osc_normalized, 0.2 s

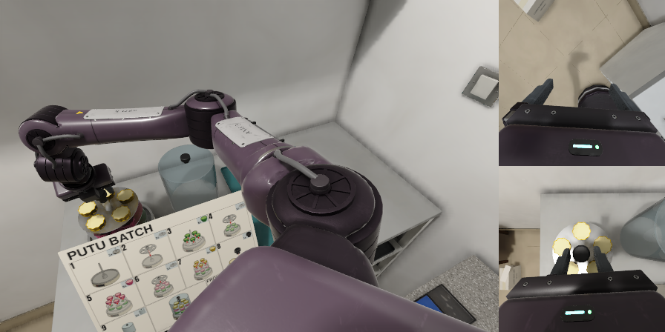R 634 -298 223, 35 -26 -90, -60 -80 0, 45. L 557 264 84, 10 0 -99, 0 -100 0, 110. Base. Head -66 45. Camera 90 -76 748, 28 -65 -70, -92 -40 0

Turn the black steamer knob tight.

[0.005, 0.000, -0.002, 0.024, 0.052, 0.276, 0.18, 0.000, 0.000, 0.000, 0.000, 0.000, 0.000, -1.00, 0.000, 0.000, 0.000, 0.000, 0.000]
